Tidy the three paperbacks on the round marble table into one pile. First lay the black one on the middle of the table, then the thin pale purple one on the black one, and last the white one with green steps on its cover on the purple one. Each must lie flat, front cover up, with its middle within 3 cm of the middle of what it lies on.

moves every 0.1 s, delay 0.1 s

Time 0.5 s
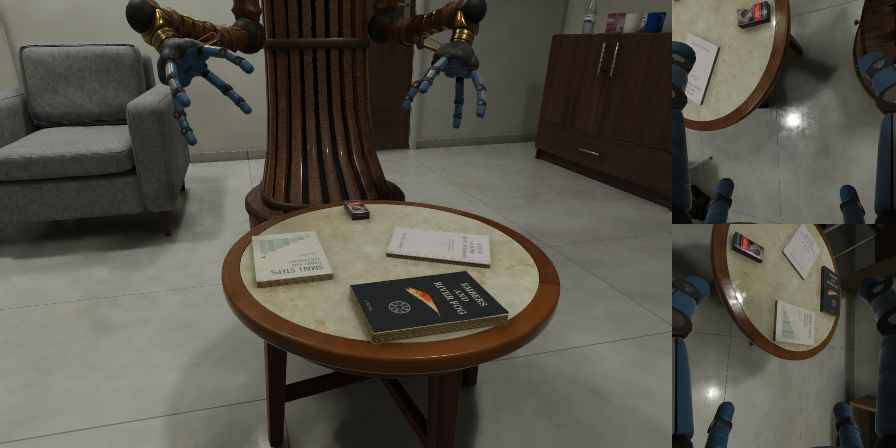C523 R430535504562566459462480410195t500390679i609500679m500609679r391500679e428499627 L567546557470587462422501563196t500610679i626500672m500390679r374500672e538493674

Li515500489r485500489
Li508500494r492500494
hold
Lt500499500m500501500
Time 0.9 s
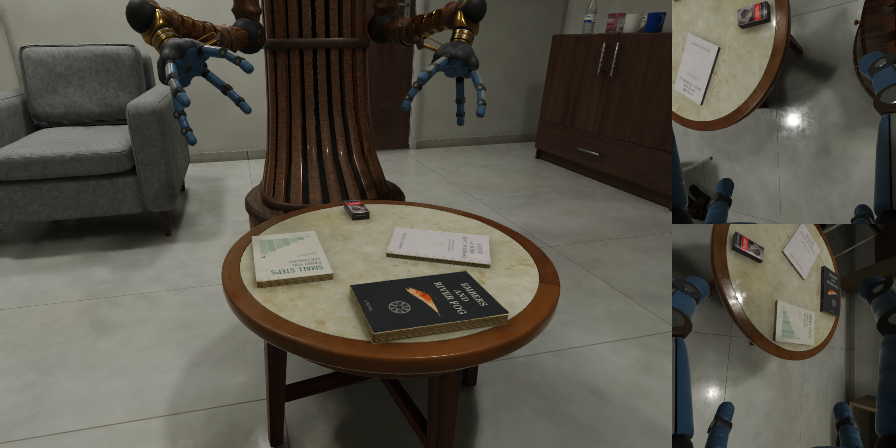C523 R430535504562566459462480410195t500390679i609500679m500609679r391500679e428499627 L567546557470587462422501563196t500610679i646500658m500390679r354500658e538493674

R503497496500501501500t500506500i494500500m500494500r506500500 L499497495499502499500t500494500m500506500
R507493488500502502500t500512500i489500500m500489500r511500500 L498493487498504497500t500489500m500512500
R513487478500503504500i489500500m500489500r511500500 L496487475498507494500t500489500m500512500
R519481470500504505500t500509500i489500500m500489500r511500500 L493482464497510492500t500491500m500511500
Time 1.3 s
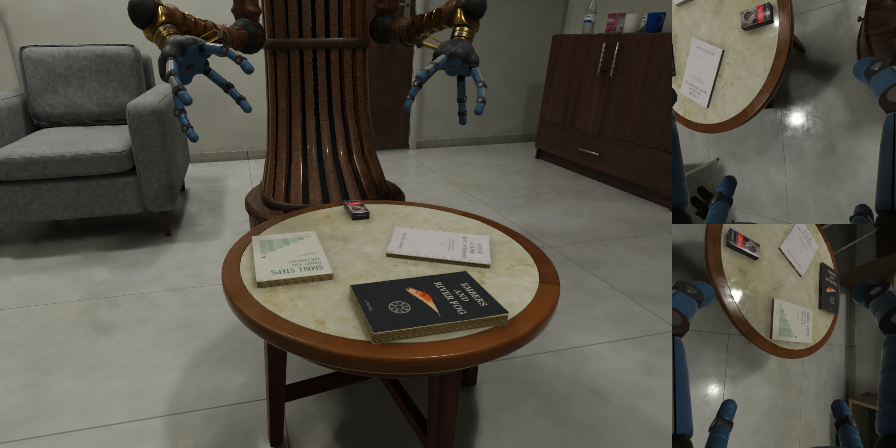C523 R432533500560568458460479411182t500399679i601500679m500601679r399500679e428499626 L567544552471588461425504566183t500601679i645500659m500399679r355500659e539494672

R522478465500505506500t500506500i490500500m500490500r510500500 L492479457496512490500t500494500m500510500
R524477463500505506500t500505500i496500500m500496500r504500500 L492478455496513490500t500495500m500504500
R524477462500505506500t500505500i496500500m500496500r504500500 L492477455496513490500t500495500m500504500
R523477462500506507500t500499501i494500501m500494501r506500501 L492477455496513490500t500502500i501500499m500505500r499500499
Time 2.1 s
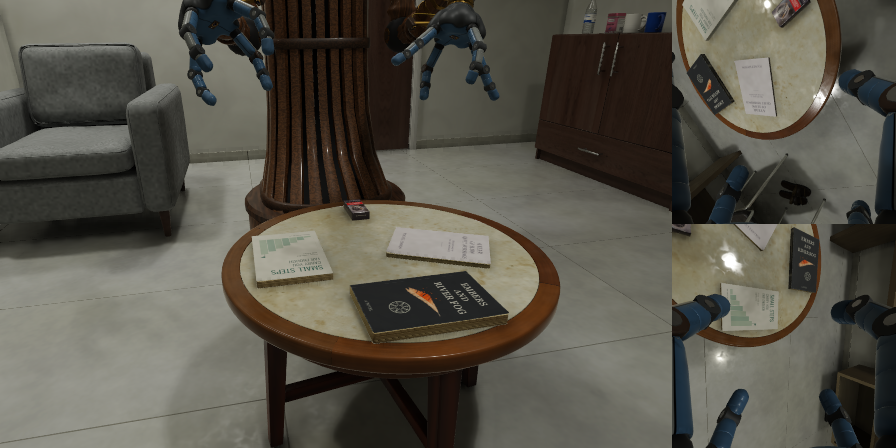C523 R451514466539577451451472417149t500412680i581500680m500581680r419500680e430499600 L560525513483590461461531587150t500588680i641500662m500419680r359500662e549500638

R524476462499506506500t500498499 L492477455497513490500i505500496r495500496
R523476463499506506500i508500499m500508499r492500499 L492477455498513489500
R524476463498506506500 L492477455498513489500t500501500i502500498r498500498
R524476462498506506500 L491477454498513490500
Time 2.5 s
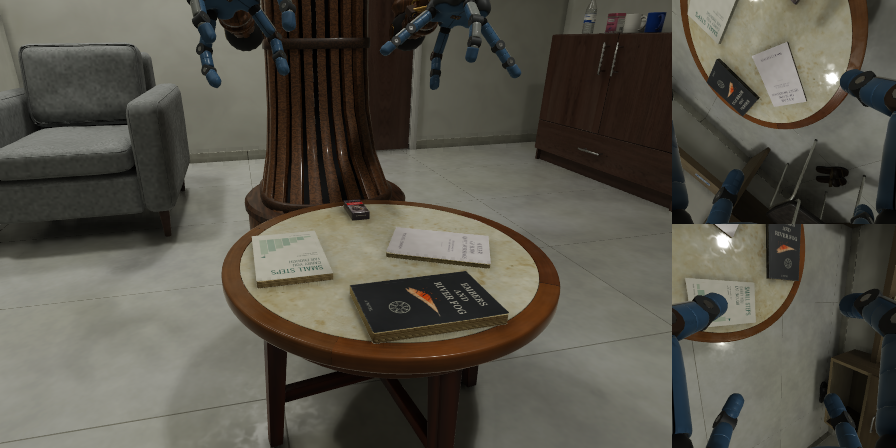C523 R461505449528580447447467422159t500411679i589500679m500589679r411500679e434495581 L557516492490591461486538591157t500589679i646500658m500412679r354500658e551497616

R523477463498506506500 L492477455498513490500
R522479466498505506500 L492477455498513489500
R517483473498504505500 L493478457498512490500
R512487482499503503500 L492479460499512490500
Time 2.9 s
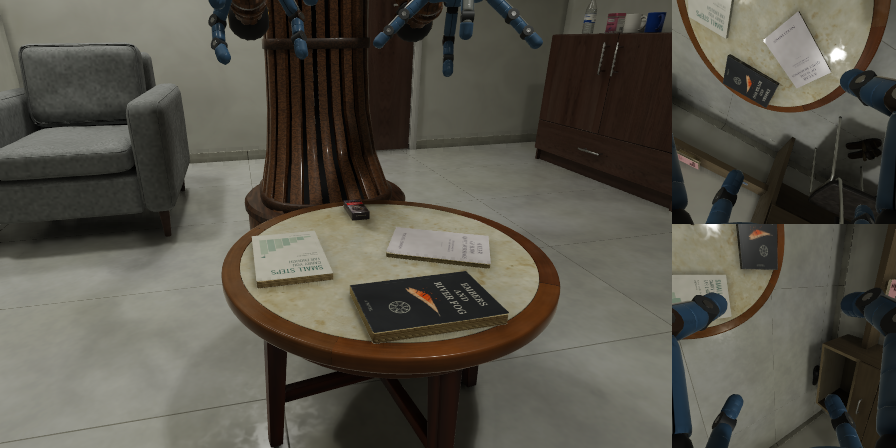C523 R470496432516581444444461427160t500410679i590500679m500590679r410500679e441488564 L553506472496592460511540591158t500589679i646500658m500412679r354500658e551491595

R507492491 L494482468499510492500
L495487478499507495500
R500499501499500500500 L497493488499504497500
L499497496499501499500
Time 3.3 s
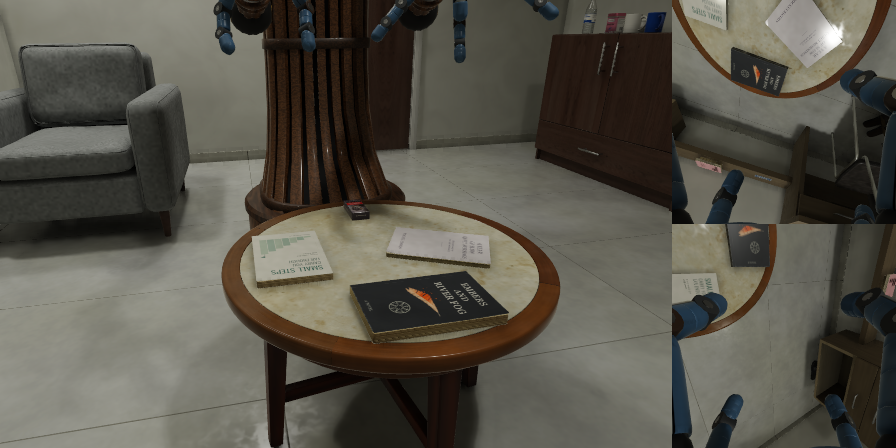C523 R473493428513581443443459429160t500410679i590500679m500590679r410500679e443485558 L551500459500592460527538588158t500589679i646500658m500412679r354500658e551484580

hold
hold
hold
hold
hold
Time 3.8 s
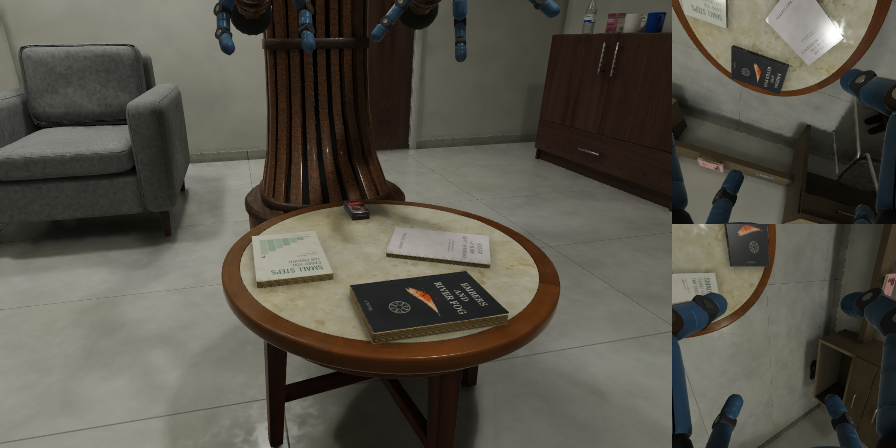C523 R473493428513581443443459429160t500410679i590500679m500590679r410500679e443485559 L551500458501592460527539588158t500589679i646500658m500412679r354500658e551483580

R500498502 L500498502
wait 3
R500500501 L500500501
R500503501e501503498 L500503501e500503498
R500508501e501508498 L500508501e500508498
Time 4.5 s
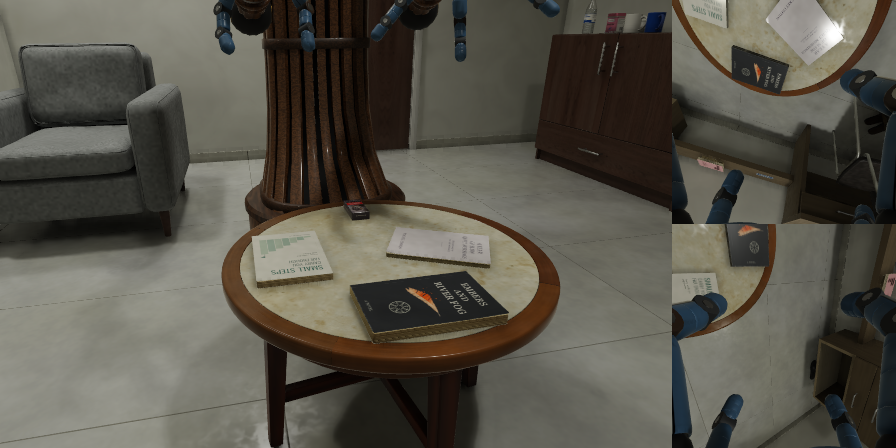C523 R473493429513581443443459429160t500410679i590500679m500590679r410500679e443485559 L551500458501591460527539588158t500589679i646500658m500412679r354500658e551483580

R500513501e500513498 L500513501e500513498
R500516500e500516498 L500516501e500517498
R500519501e500519498 L500519501e500519499
R501523501e500520500 L500523501e500520500
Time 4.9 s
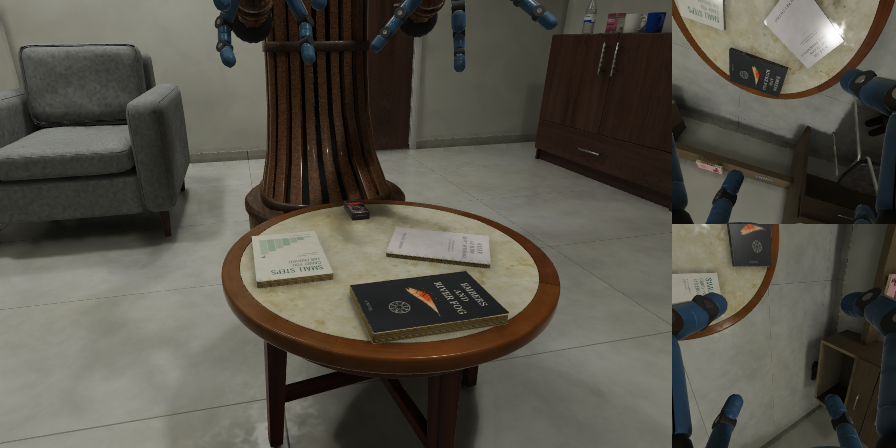C523 R473499429513581443443459429160t500410679i590500679m500590679r410500679e443491559 L551505459500592460527539588158t500589679i646500658m500412679r354500658e551489580

R500524501e500520500 L500524501e500520500
R500522501e500520500 L500522501e500520500
R500519501e500520499 L500520501e500519499
R500519501e501519499 L500519501e500519499
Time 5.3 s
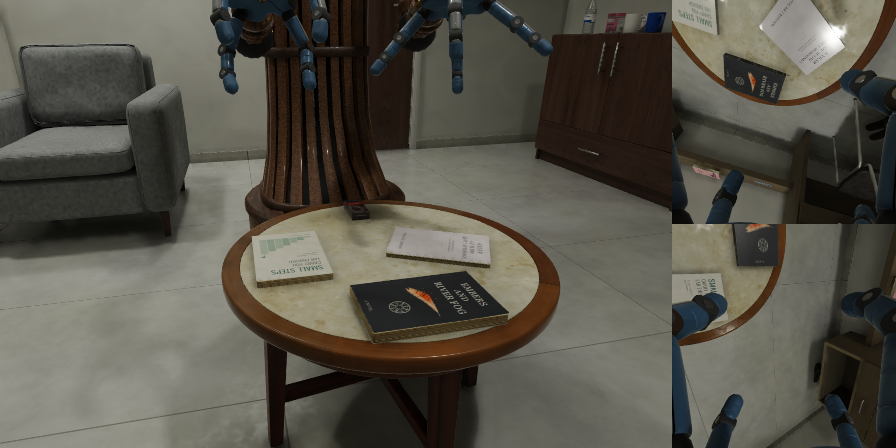C523 R473510429513581443443459429160t500410679i590500679m500590679r410500679e443500560 L551516459500591460527539588158t500589679i646500658m500412679r354500658e551498580

R500518501e501519498 L500518501e501519498
R500519501e500520498 L500519501e501519498
R500520501e500520499 L500520500e500520498
R500519501e501520498 L500519500e500520498
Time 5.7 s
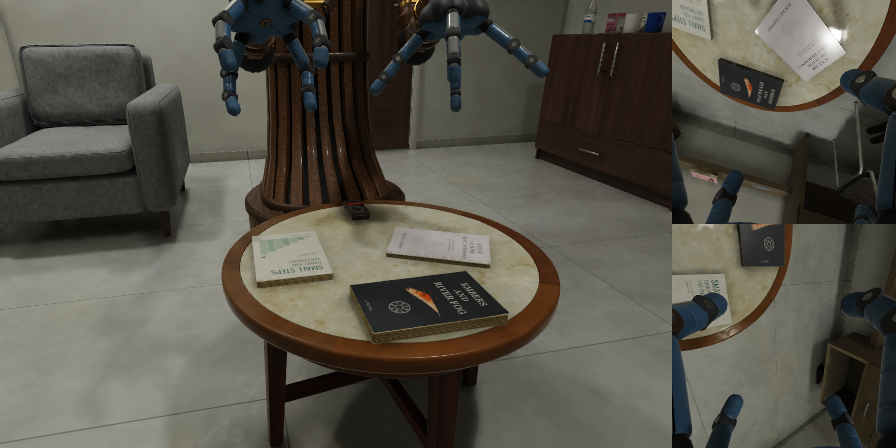C523 R473518429513581443443459429160t500410679i590500679m500590679r410500679e443509560 L551525459501591460527539588158t500589679i646500658m500412679r354500658e551507580

R500519501e501520498 L500519501e500520499
R500519501e500520498 L500519501e500520499
R500520501e500520499 L500520501e500520499
R500519501e500520498 L500519501e501520499
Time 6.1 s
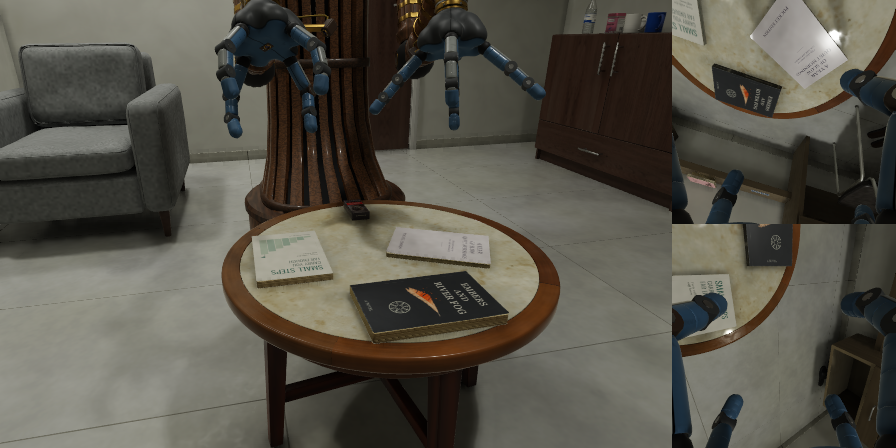C523 R473528429513581443443459429160t500410679i590500679m500590679r410500679e443518560 L551534459500591460527539588158t500589679i646500658m500412679r354500658e551516580

R500520501e500520498 L500520501e501520499
R500520501e501520499 L501521501e500520499
R500519501e501519499 L501520501e500520499
R501519501e500519498 L500519501e500519499
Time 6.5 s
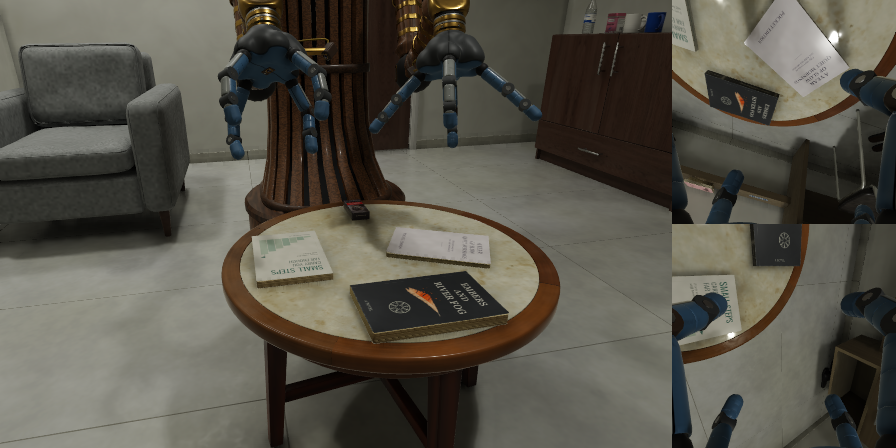C523 R473537429513581443443459429160t500410679i590500679m500590679r410500679e443527560 L551543459501591460527539588158t500589679i646500658m500412679r354500658e551525580

R501519500e500519498 L500519500e500519498
R500519500e501520498 L500519500e500519498
R499519501e500520499 L500519501e500520499
R500518501e500520499 L500518501e500520499
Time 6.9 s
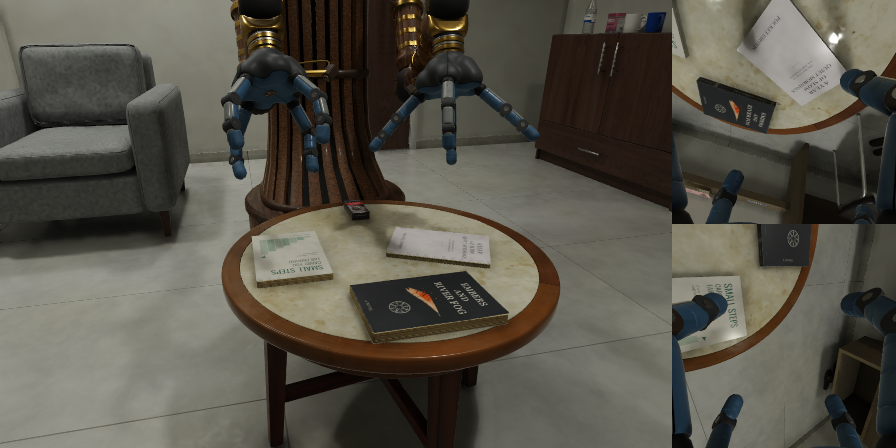C523 R473546429513581443443459429160t500410679i590500679m500590679r410500679e443536559 L551552458501591460527539588158t500589679i646500658m500412679r354500658e551534580

R500519501e500520499 L500519501e500520499
R500519501e501520499 L500519501e501520499
R500520501e501520499 L500520501e501520499
R500518501e500519498 L500518500e500520498
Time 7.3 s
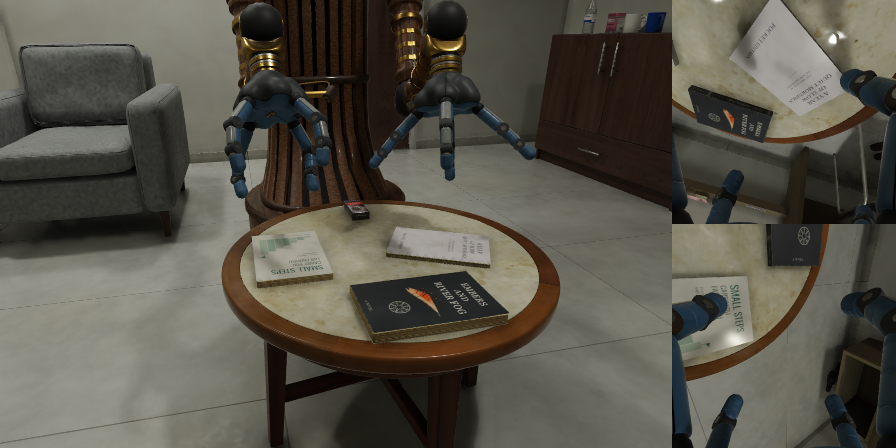C523 R473555429513581443443459429160t500410679i590500679m500590679r410500679e443545560 L551561459501591460527539588158t500589679i646500658m500412679r354500658e551543580

R500515500e500519497 L500515500e500519497
R500510500e501515496 L500511501e500515497
R500506501e501509498 L500507501e500509498
hold
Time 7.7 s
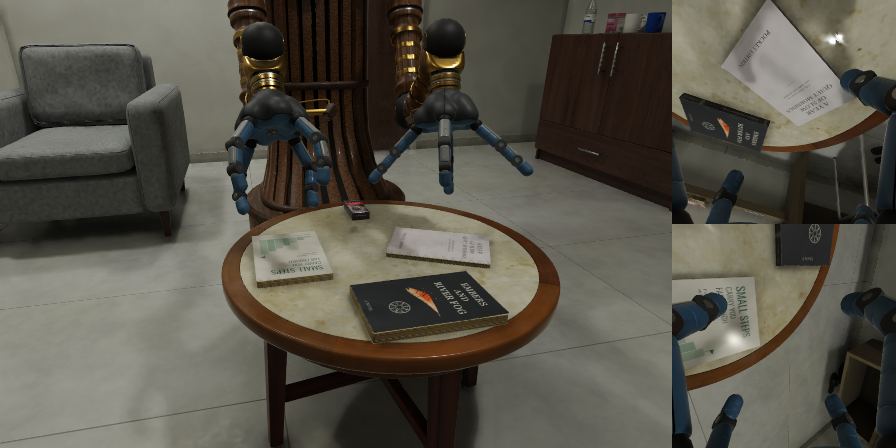C523 R473562429513581443443459429160t500410679i590500679m500590679r410500679e443554559 L551568459501591460527539588158t500589679i646500658m500412679r354500658e551552580

hold
hold
hold
hold
L500504499503500500500
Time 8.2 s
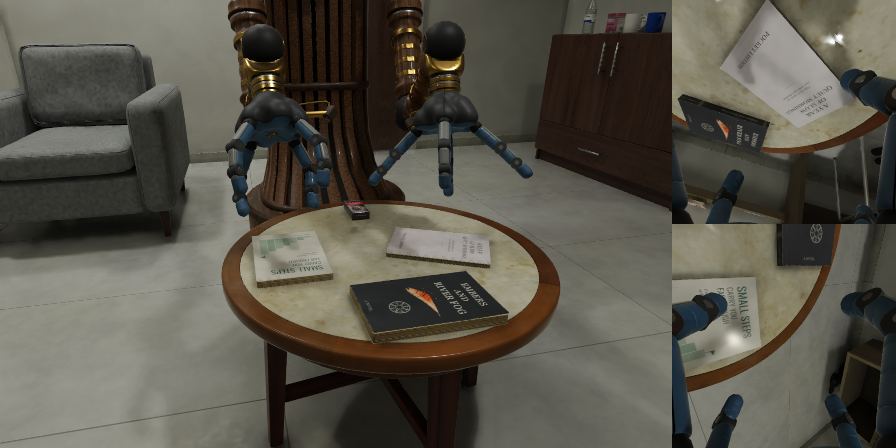C523 R473562429513581443443459429160t500410679i590500679m500590679r410500679e443554559 L551569459501591460527539588158t500589679i646500658m500412679r354500658e551552580

L500509497506500500500
L500516495511500500500
L501521493514500500500
L501523492516500501500
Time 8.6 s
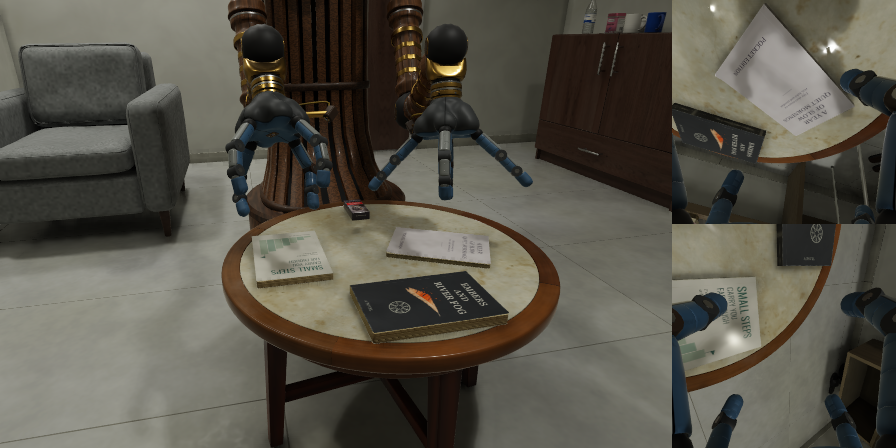C523 R473562429513581443443459429160t500410679i590500679m500590679r410500679e443554559 L551573457501595468527530591158t500589679i646500658m500412679r354500658e551549575

L500524492516500501500
L500522493514500500500
L500519495512500500500
L501517497508500500500
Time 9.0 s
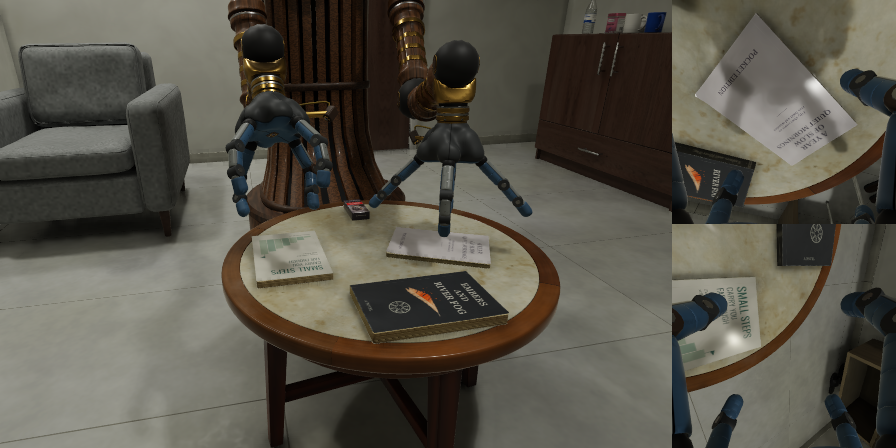C523 R473562429513581443443459429160t500410679i590500679m500590679r410500679e443554559 L551584454500600492527508596158t500589679i646500658m500412679r354500658e552539562

L501516499503500500500
L500515500
L500515500500500500500
L500514501
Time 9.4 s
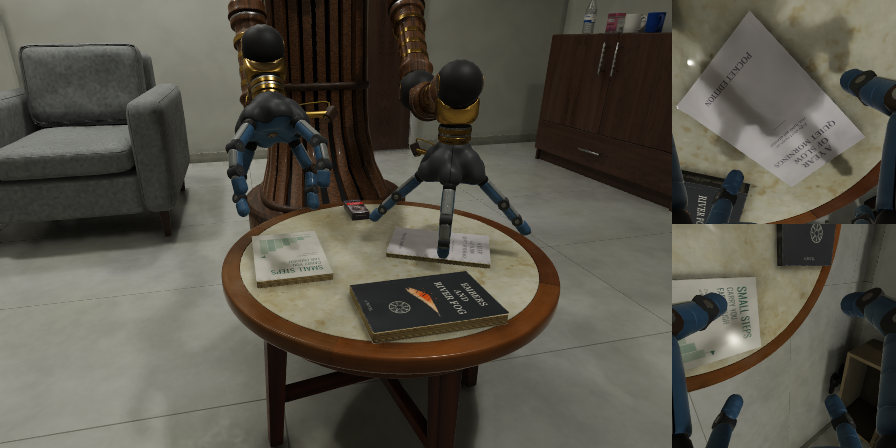C523 R473562429513581443443459429160t500410679i590500679m500590679r410500679e443554559 L551592454500600500527500596158t500589679i646500658m500412679r354500658e551534557

L500512501
L500507501
hold
hold
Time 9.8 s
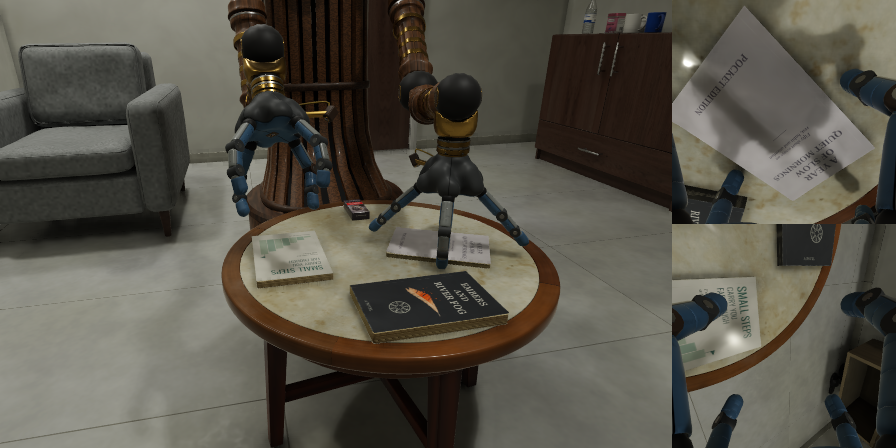C523 R473562429513581443443459429160t500410679i590500679m500590679r410500679e443554559 L551597454500600500527500596158t500589679i646500658m500412679r354500658e551535558

L500500500t500495500m500503500
L500499499t500493500m500505500
Lt500488500m500511500
Lt500490500m500513500
